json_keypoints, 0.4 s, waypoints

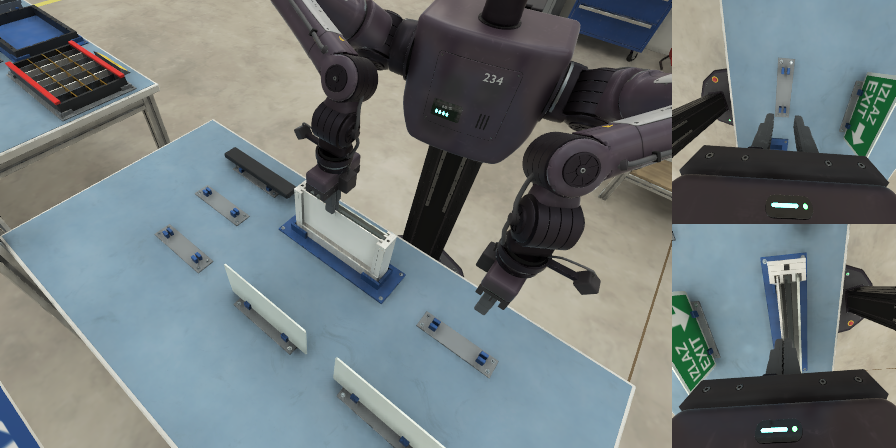R 397 -168 161, 0 0 -100, -98 20 0, 1. L 475 174 191, 0 -1 -100, 98 -20 0, 28. Base. Camera 883 71 762, -57 -27 -77, -47 88 4
{"right": {"points": [396.9, -168.6, 280.6, 406.9, -170.2, 160.6, 386.5, -166.0, 160.6]}, "left": {"points": [475.6, 175.0, 310.6, 499.0, 169.1, 190.6, 451.8, 179.0, 190.6]}, "base": [0.0, 0.0, 0.000]}

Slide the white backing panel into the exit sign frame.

{"right": {"points": [394.8, -174.9, 288.0, 427.2, -180.9, 167.9, 362.2, -167.6, 168.1]}, "left": {"points": [476.1, 175.5, 310.6, 499.1, 169.4, 190.5, 451.8, 179.3, 190.7]}, "base": [0.5, 0.3, 0.000]}
